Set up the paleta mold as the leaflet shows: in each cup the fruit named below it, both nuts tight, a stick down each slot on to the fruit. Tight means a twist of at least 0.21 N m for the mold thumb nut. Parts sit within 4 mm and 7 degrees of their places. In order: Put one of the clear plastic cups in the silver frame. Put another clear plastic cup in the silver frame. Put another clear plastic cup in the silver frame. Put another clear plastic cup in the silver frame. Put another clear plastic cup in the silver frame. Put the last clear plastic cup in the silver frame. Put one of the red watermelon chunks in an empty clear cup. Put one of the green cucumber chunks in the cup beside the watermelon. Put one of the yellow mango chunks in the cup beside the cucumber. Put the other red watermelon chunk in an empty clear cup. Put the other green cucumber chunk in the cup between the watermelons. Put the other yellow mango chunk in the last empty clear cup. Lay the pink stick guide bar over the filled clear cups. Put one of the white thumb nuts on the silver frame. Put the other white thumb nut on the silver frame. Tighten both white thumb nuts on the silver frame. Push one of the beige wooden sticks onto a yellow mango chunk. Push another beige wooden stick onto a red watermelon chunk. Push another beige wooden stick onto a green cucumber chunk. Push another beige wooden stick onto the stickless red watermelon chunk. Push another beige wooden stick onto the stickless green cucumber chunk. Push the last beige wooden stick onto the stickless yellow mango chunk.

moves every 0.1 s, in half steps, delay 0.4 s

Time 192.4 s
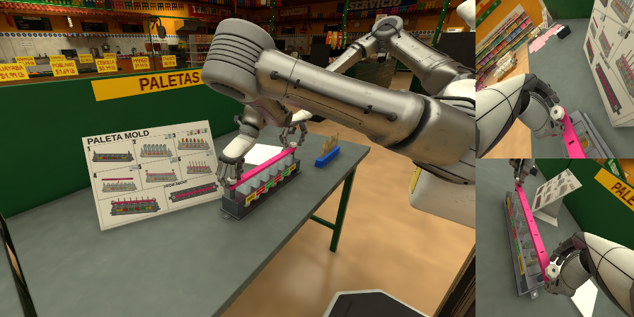C526 R559597485500600501400500497042t514522634i526580635m507580635r489543571e649493508 L494597412500600500567500574041t514478634i526421635m507421635r489456571e501506354

R501498497501508502500t501505500i500495500m500495500e493504499 L502498499500508500500t501496500i500504500m500504500
R503498496500516500500t501504500i500495500m500496500e488496495 L502498499500516500500t501496500i500504500m500504500
R504500496499534498500t500505499i499498500m500499500e487508500 L501498497500534500500m500499500
R502500495502556499500t501511497i499497499m500497499r500500498 L501498497500556500500i500501500m500501500
R501498497502582499500t501517495i498493498m500492497r500500497 L503500496500584500500t501490498i499503499m500504499r500500498
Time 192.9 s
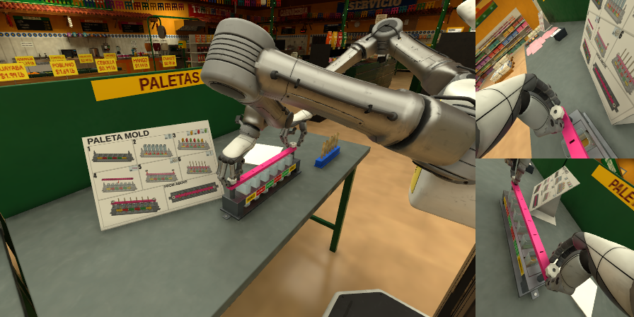C526 R559597485500600500400500502031t515527634i526574635m507573635r489543571e649494509 L494597412500600500571500570029t515473634i526428635m507428635r489456571e501506353

R499498498503600501500t501517495i499492497m499491496r500500497 L502500495502604499500t501482495i499507498m499508497r500500497e496508408
R498498496503608501500t501519495i499489497m499488496r500500497 L500500496502612499500t502479494i499509498m499509497r500500497
R499496498502608499500t501519494r500500497 L500498496502614499500t502479494i499510498m499509497r500500497e506516383
R499496498502608499500t501519494r500500497 L500498496502614499500t502480494r500500497
R499498498504608498500t501518495i498492498m500491497r500500497 L500498496502614499500t501481494i499509497r500500497e520510393
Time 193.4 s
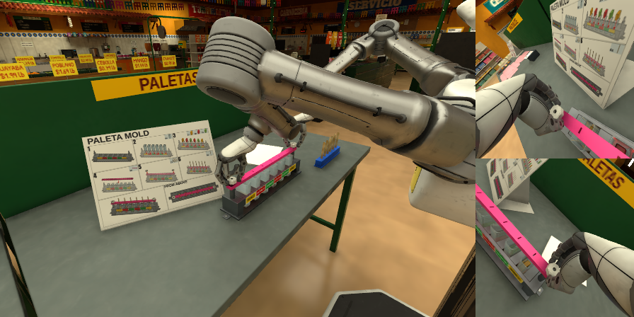C526 R560597485500600499414501552024t515531634i525571635m507572635r489543569e644495509 L494597413500600499597500524025t515471634i525430635m507429635r489456570e499506344

R501496497501608497500t501516495i498494498m500492497r500501497 L500500496502612499500t501484496i499507498m500506498r500499497
R502496499501600497500t500514496i499495498m500493497r500501497e435520464 L501500497504606498500t500487496i499506498m501505498r500499497e520482456
R502498499501574497500t500512497i499495499m500494498 L501498497504578498500t500488497r500499497
R502496499500542500500t500511497r500501498 L501498497502544499500t500488497r500499497
R502496499500528500500t500511497m500493497 L502498499500528500500t500488497
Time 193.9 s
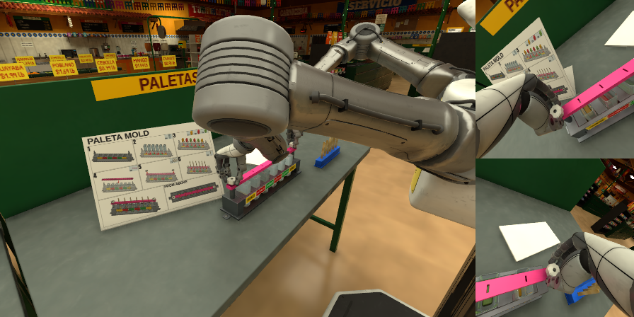C526 R559597485499600500499500600023t515531634i526569635m506571635r489544564e621498500 L494597412500600498567499426023t515470634i526430635m506431635r489456565e502509315

R502498499500526500500t499510497r500501499e485508492 L502498499500526500500t500488497r500499499
R501496497500524500500t499510498i499495499r500502499 L502498499501526497500t500489498m499505499
R502496499500524500500t499509498 L502500499499526498500t500491498i499506499
R502498499498524501500t499509497i499495498 L504500498500526500500t500489497e513438565
R502496499498524501500t499509497 L500498500499524503500t500488497i499507498m500506498e509456554
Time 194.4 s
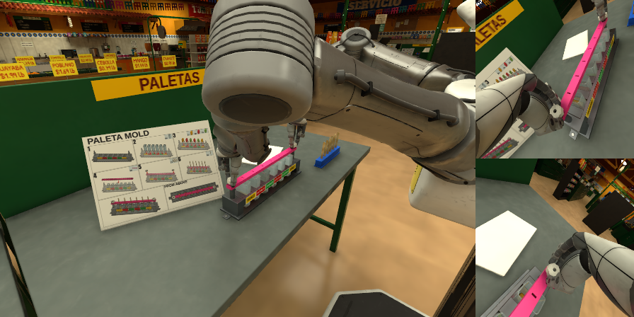C526 R559597485500600501550500587024t515531634i526570635m506571635r489545561e612502495 L494597412499600500518500402024t515470634i526430635m507430635r489454561e505503310

R502496499500528500500t499508498m500494498 L500500500497526504500t500489497
R501496497500538500500t499512497m500493497 L502500499498540501500t499491498i499506498m500504499
R501496497499550498500t499517495i499493498m500491496 L503498496497554499500t499491498
R501496497499554498500t499517495i499492498 L502498495499558498500t499490498
R502496499498562501500t499516496m500490496 L504498498499566498500t499491497i499508498m500504498e474554524
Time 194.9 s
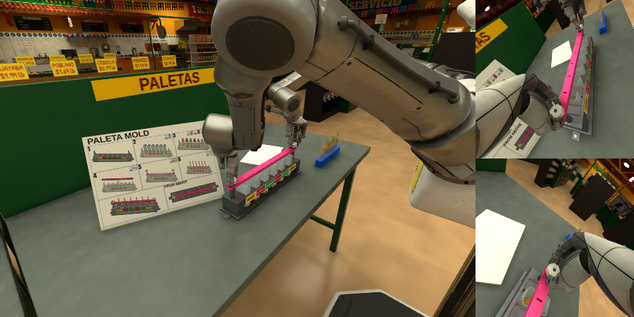C526 R559597485499600500569500573024t515530634i526570635m506571635r489547560e610504494 L494597412499600501493501400023t515470634i526430635m506431635r489454561e508491320

R504496498499582503500t499515496 L504498498497588499500t499491498i499508498
R504496500501600502500t499514496 L504498498497606499500t499492498e468552579
R502498499500604500500t498513496i498492498 L504498498499612498500t499490497m500505498
R504498498498606501500t498512497i498493498m500491497 L503498496499616498500t499489497i499508498e481536604
R504496498499608503500t498511497 L503498496497616499500t499488497i499508498m500506498
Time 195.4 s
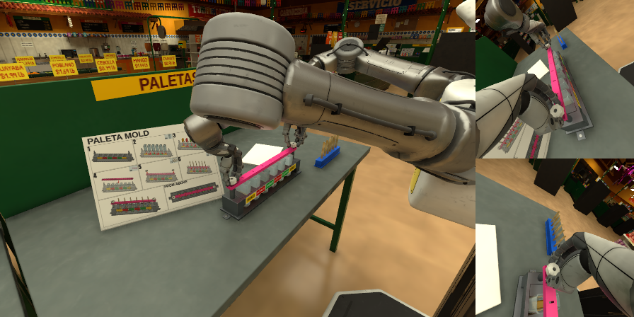C526 R559597485500600500596500528023t516532634i526571635m507572635r489547560e608510495 L494597412499600500442500419023t515469634i526429635m506430635r489454561e502507317

R504496498499608503500t498511497m500492497 L503498496496614502500t499487497i499509498e494526604
R503496496499606503500t498511497i499494498 L503498496496614502500t499487497e503512595
R503496496497606504500t498511497 L500496496496614502500t499487497i499508498e508502586
R501496497497608504500t498511497i499495499 L500496496496614502500t499488497i499506498m501503499
R501496497498608501500t498512497 L500498496497606504500t499489497i499505498e507502546
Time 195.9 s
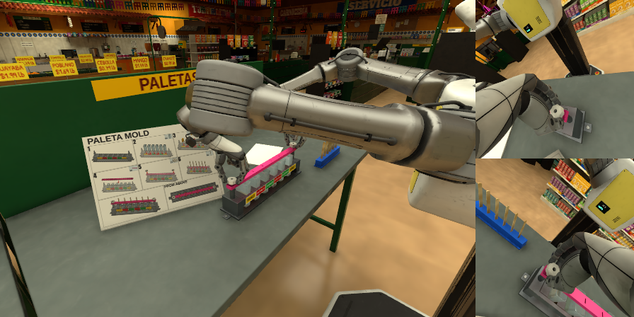C526 R559597485500600501575501433024t515531634i526571635m507571635r489547560e615519504 L494597413500600502401500512023t515470634i526430635m506431635r489454561e496518339

R501496497498606501500t498512497 L500498496499588503500t499491498i499505499m500502500
R501496497499606503500t498512497 L500496496498564501500t498491498i499504499
R501496497500606504500t498512497m499493498 L498496496498532501500t498491498
R501496497500602504500t498511497i499496499m499494498 Lt498492498m500501499
R501496497499584503500t498511497 Lt498494498i500503499
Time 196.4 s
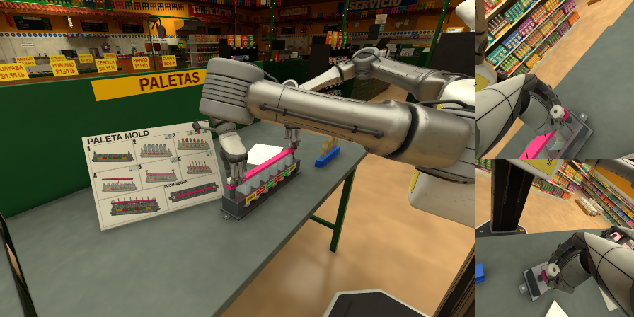C526 R560597485501600501481501402024t515530634i526570635m507571635r489547560e638519515 L494597413500600500460500592023t515471634i526431635m507431635r489454561e498518356

R499494498499562503500t498510497 Lt498494498m501500499r500500501
R499494498501532502500t498510498 Lt498493498r500501502
Rt498510497i499497499 Lt499489498i499505499m500503499
Rt498510497m500495498 Lt499484496i499506498m500505498r499500500
Rt497510497 L501498497t499484496i499507498m500506498r500499499
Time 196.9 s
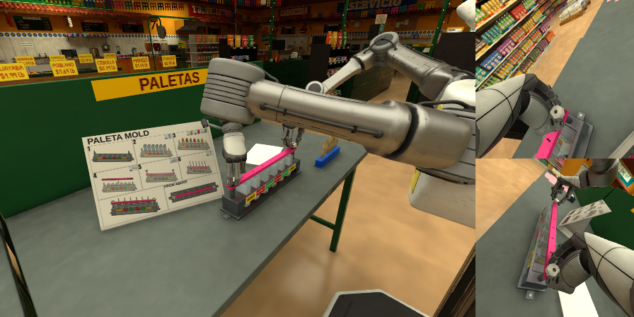C526 R560597485500600500411500454024t515530634i526570635m506570635r489547560e654506515 L494597412500600500480500598024t515472634i525431635m506431635r489454561e498518357

Rt498507499i500498500m500497499 Lt499490498i499505499m500504499
R501496497500498500500t500501500i500499500m500499500 L501496497501498502500t500498500i500501500m500501500r501500500
R501496497500494500500t500499500i500501500m500501500 L501496497500494500500t500501500i500499500m500499500r500501501
R502496499500490500500 L501498497500490500500t500501500m500499500
R502496499500480500500t500499500i500501500m500501500 L499498498500482500500t500501500i500499500m500498500
R501498497500460500500i500501500m500501500 L501498497502460499500i500498500e500500500
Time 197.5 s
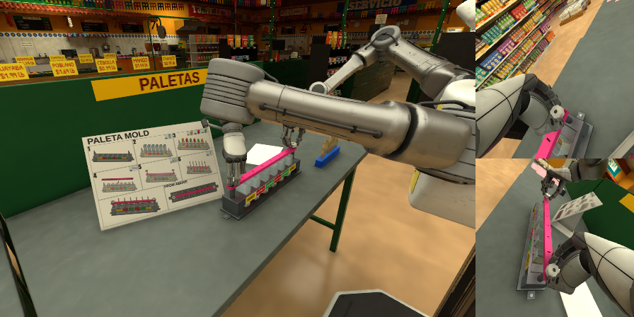C526 R560597485500600500408500461025t515529634i526570635m506570635r489547560e653501513 L494597412500600500480501598023t515471634i525431635m507431635r489454561e498518358

R501500497500438500500t499497500i500504500m500504500 L501498497503436501500t500503499i500496500m500496500
R502500499500414500500t499493500i500508500m500508500r500498504e462564513 L499498498500412500500t499507499i500491500m500492500r500501503e497502486
R499500498502396499500r500497507 L501500497500392500500t499506499r500501506
R498500496499388498500t500497500r500497508 L501500497502384499500t500502500r500501506e493502450
R500500496499388498500r500499506 L500498496502384499500r500501505
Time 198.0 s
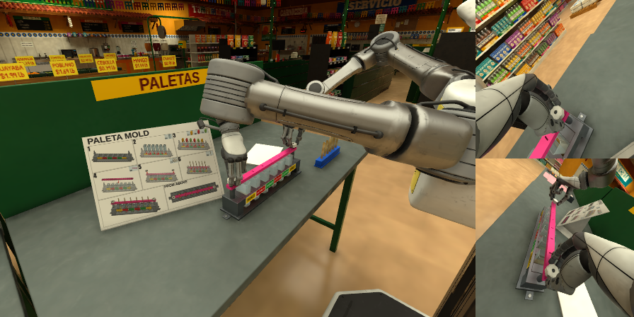C526 R559596485500600500416500445028t515527634i526571635m506572635r489547560e654507516 L494597412500600500463500593029t514474635i526429635m507429635r489455562e498518357

R502498495501388497500r500499504 L503496496502384499500r500501503e499488422
R503498496504388498500r500500503 L503498496502384499500m500499500r500500502
R503498496504388498500 L503498496504384500500e512474409
R501498497503388496500m501500500 L504498498504384500500r500500501
R502498499503390496500 L504494498503388501500e525460425
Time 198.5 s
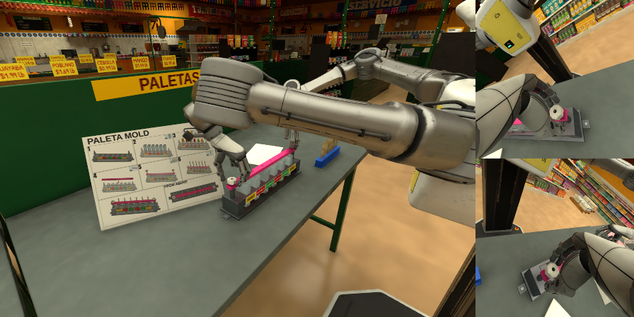C526 R559597485499600500496500400042t514521634i526579635m506580635r489544568e638520515 L494597412499600499402499521042t514479634i526420635m507421635r489456569e496517345

R504498498504400498500 L504496498503398501500
R503498501504434498500 L505496502504432500500
R503498501504466498500 L508496503504466500500e510478493
R501500502502480499500 L505498502503480501500
R503500501502482499500 L503498501501482502500
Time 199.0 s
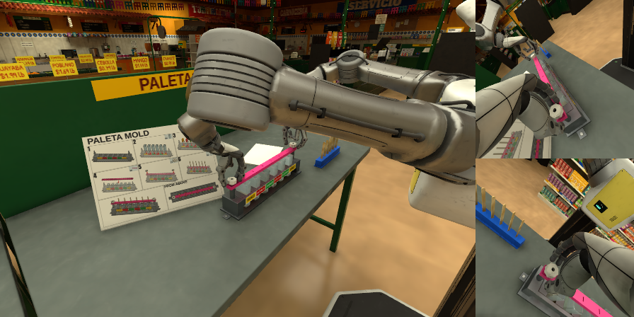C526 R559597484499600499585500447042t514521634i526579635m507580635r489544571e616521504 L493597412499600498436498423042t514478634i526420635m507420635r489457571e501508321

R504500498502484499500 L504498498500482500500
R504498498502484499500e487494488 L504496498500482500500
R504498500500482500500 L504498500501482502500
R502498499500482500500 L504498500501484502500
R503498501500484500500 L504498500501484502500
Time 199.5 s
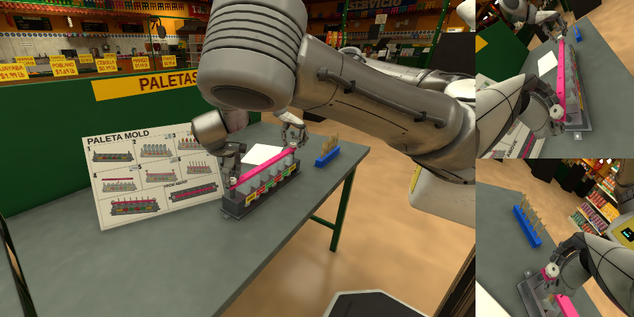C526 R559597485500600500599500483042t514521634i526579635m507580635r489544571e611518500 L494597412500600500471500404042t514478634i526420635m507420635r489457571e504501317

R503498501501484502500 L503498501499482503500e512462537
R504498500501482502500 L503498501498482501500e512464537
R504498498500482500500 L502496499500482500500e503492510
R502498499500480500500 L506500499500478500500e486540464
R502498499500466500500 L509502500502466499500
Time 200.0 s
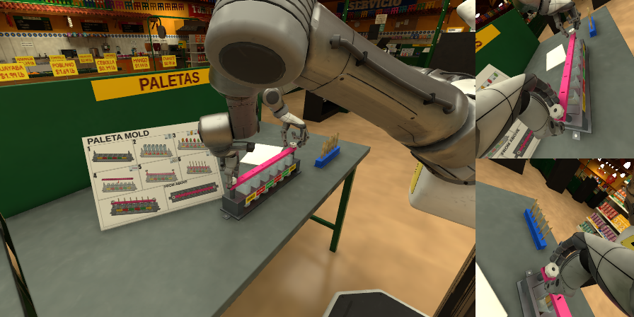C526 R559597485500600500600500499042t514521634i526579635m507580635r489544571e609516498 L494597412500600500487500401042t514478634i526420635m507420635r489457571e507493320

R501498497500454500500 L504500498503452501500
R504498498502450499500 L498494496503446501500
R504498500502448499500 L500494500503444501500
R504498503500430500500 L503496501501426502500e486528512
R504498503500406500500 L503498501501402502500
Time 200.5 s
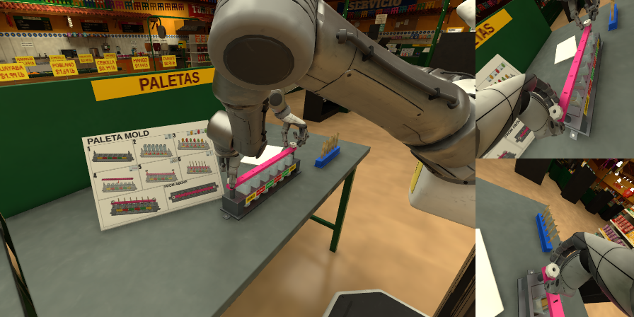C526 R559597485500600500598500522042t514521634i526579635m507580635r489544571e609514497 L495597413501600499509499400042t514478634i526420635m507420635r489457571e507497315

R504498500501392502500e528454502 L501498502501388502500e475504580
R504498498501388502500 L503498501499384503500
R502496499500388500500 L504498503498384501500e484486627
R503496501500388500500 L504498503496384502500
R504498500500390500500 L503496501496384502500e501488625
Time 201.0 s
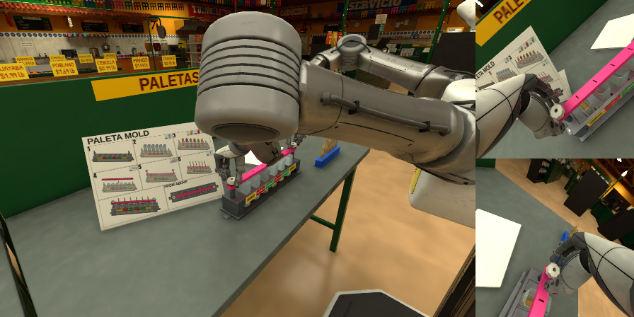C526 R559597485500600500565500576042t514521634i526579635m507580635r489544571e610507496 L494597412501600500570499428042t514478634i526420635m507420635r489457571e503509312

R504498500499390503500e588488541 L504498500496386500500e510484616
R504496498499388503500 L506498499496402500500e513484597
R504496500498390501500 L506496499496424500500
R504498500498406501500 L504496498496454500500
R503498501497426504500e550504515
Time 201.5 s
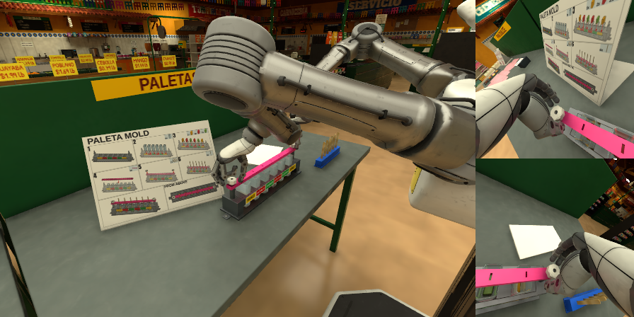C526 R559597485501600500464500593042t514521634i526579635m507580635r489544571e626497502 L494597412500600502596499530042t514478634i526420635m507420635r489457571e499506341

R502498499497456504500
R500496500 L503500496499500498500
hold
hold
Rt500502500i500499500m500499500 L501498497500502500500i500501500m500501500
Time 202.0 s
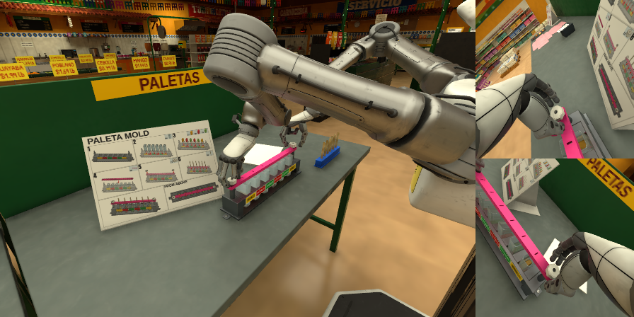C526 R560597484501600501404501527042t514521634i526579635m507580635r489544571e647496510 L494597413499600500563500577042t514478634i526420635m507420635r489457571e501504355

R502500499500504500500t501505500i500495500m500495500 L501498497500504500500t501496500i500504500m500504500
R501498497500506500500t501506500 L502498499500506500500t501493500i500508500m500508500
R501498497500508500500t501505500i500495500m500495500 L502500499500506500500t501491500i500505500m500505500
R501498497500510500500t501505500i500495500m500495500 L502500499500508500500t500497500i500505500m500505500
R502500499500516500500t501505500i500495500m500495500 L501498497500516500500t500501500i500504500m500504500
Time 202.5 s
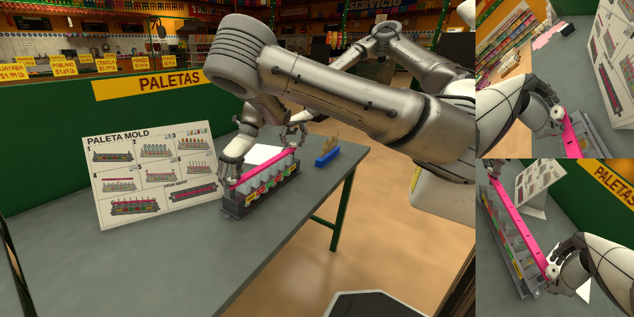C526 R559597485500600500402500521042t514522634i526579635m507579635r489544571e649496510 L494597412500600500564500577042t514478634i526420635m507420635r489457571e501504355

R501500497500534500500t500504499i499499500m500499500 L501498497500534500500t500497499i500502499m500502499
R501498497500556500500t501511497i499497499m499497498r500500497 L501498497500556500500t501489497i499505498m499504498r500500497
R501498497500580500500t501518494i498494497m499493496e434502480 L499498498502584499500t501481495i499508498m499507497e494500440
R500498496502598499500t501517495i499493498r500500497 L501498497502606499500t501481495i499508498m499508497r500500497
R498498496502606499500t501518495i499492498r500500497 L502498495502614499500t501481495i499508498m500508497r500500497e497512392
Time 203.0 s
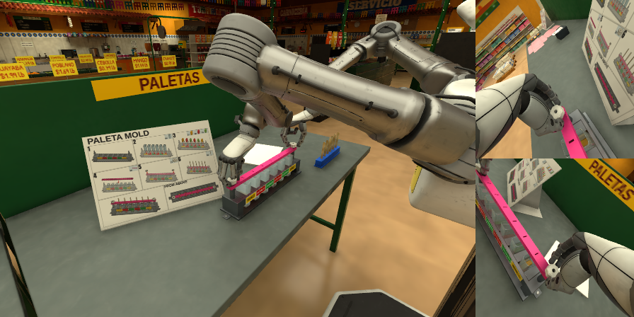C526 R560597485500600500405500530027t515528635i526571635m507572635r489544571e648497510 L494597412500600500570500571028t515472634i526428635m507428635r489457571e501504354

R496498497502608499500t501519494i499489497m500493498r500500497 L500498496502614499500t501481495i499509498m500509497r500500497
R499498498502608499500t501519494r500500497e409518457 L501498497502616499500t501481495r500500497e511518380
R499498498502608499500t501520494r500501497 L501498497504616498500t501481495r500499497
R499498498501608497500t501519494r500501497 L503500496504616498500t501482494r500499497e522504415
R499498498499600498500t501519494r500501497 L501500497504608498500t500484495i498507498r500499497
